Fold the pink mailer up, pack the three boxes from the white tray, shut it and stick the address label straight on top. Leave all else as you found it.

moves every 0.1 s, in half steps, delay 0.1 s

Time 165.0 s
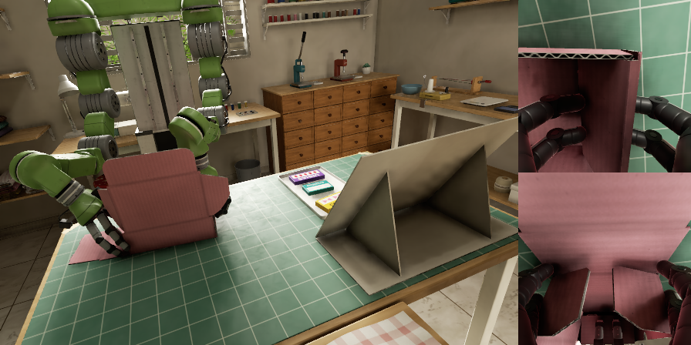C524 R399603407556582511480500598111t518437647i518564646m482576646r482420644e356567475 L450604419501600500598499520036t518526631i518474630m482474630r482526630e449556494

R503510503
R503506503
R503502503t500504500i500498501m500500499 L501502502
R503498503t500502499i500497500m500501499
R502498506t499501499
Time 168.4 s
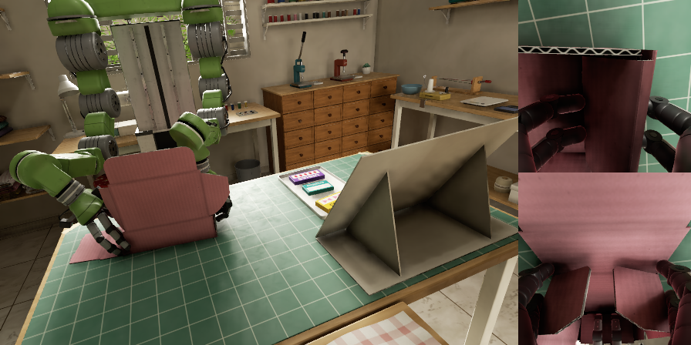C524 R399603408556582512479500598111t519437647i518564647m482578646r482420644e356567475 L450606419501600500598499520037t518526631i518473630m482474630r482527630e449558494

L505500502t500488495i500517493m500517493r500483493
Rt499502499i500499499m500503498 L505498502t500488495i500519491m500518491r500482492
Rt499500498i500501498m500505496 L503498503t500493498i500513494m500512494r500489496
Rt499498498i500501498m500505496 L501496502t500495499m500508496r500491498
Rt500501498i500498499 L498496501500500500500t500496499i500506496m500506497r500492498
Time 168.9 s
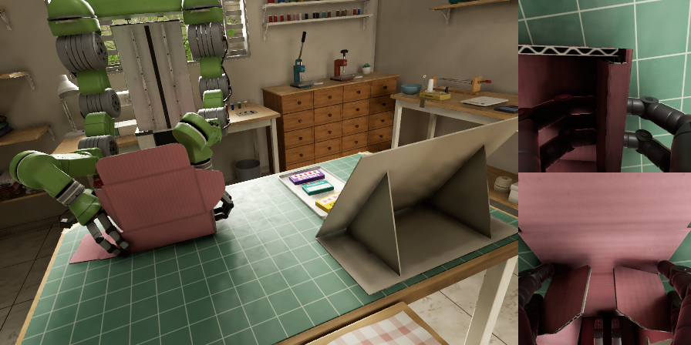C524 R399603408556582512480500598111t518438646i518565646m482581644r482420644e356568475 L452606419502600501598498521012t518516626i518487626m482487626r482515625e450558495

Rt501504500i500495501m500498501 L499496503t500496498r500491497
Rt502508501i500492503m500496503 L501498502t500489496i500511497m500511497r500484494
L501498502t500488497m500511497r500484494
Rt501502503i500496503m500496503 L503498501t500489496i500512497m500512496r500484493
Rt501505504i500494504m500493504 L503498503t500489494i500512495m500512494r500484491
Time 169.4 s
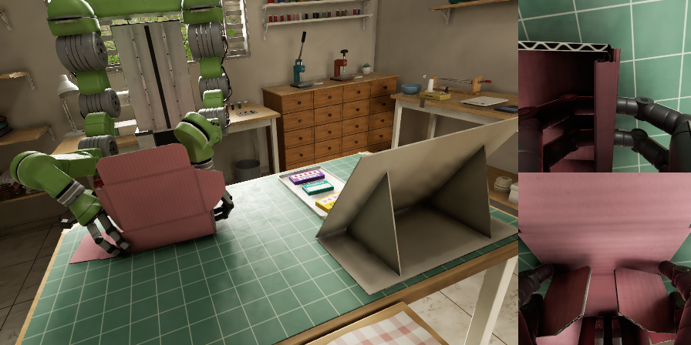C524 R399604408556582512480500598111t518438644i518565645m482582643r482420644e356568475 L453606419502600501598498521005t518512628i518490626m482490626r482512628e450558495

Rt501508504i500493503m500490504 Li500513493m500513492r500484489
Rt501510503i500490503m500489504
Rt501512502i500489502m500491503
Rt501508501m500491503
Lt500492495i500510495m500510494r500488492
Lt500497498i500504498m500504498r500495497
Lt500501500i500500501m500499500r500501500
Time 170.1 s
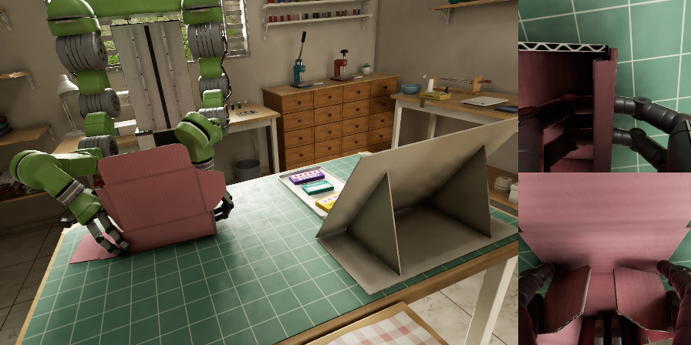C524 R399603408556582511480500598110t518438647i518564647m482577645r482420644e356568476 L453606420502600501598498521005t518511629i518490627m482490628r482511629e450558495

Lt500502500i500499500
Lt500502500i500498500m500498500r500502500
Lt500502500i500498500m500498500r500502500
Lt500505500i500494500m500495500r500505500
Rt500501499i500498499m500503499 Lt500505501i500493501m500493501r500505501
